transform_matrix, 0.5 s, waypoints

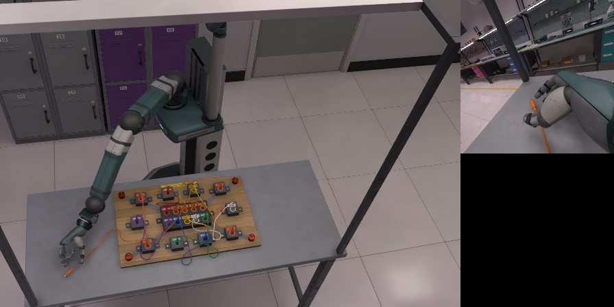R 691 550 37, 16 85 -50, 98 -18 0, 26, tips 15 18 125, 15 76 125, 7 44 74. Base. Camera 693 1546 1846, -35 -54 -77, -89 44 10
matrix: 0.091 0.984 0.156 0.691 0.493 -0.181 0.851 0.550 0.865 0.000 -0.501 0.037; gripper: 0.026; thumb: 0.015 0.018 0.125; index: 0.015 0.076 0.125; middle: 0.007 0.044 0.074
base: 0.000 0.000 0.000

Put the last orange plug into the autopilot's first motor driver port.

matrix: 0.090 0.984 0.156 0.696 0.493 -0.180 0.851 0.559 0.865 0.000 -0.501 0.013
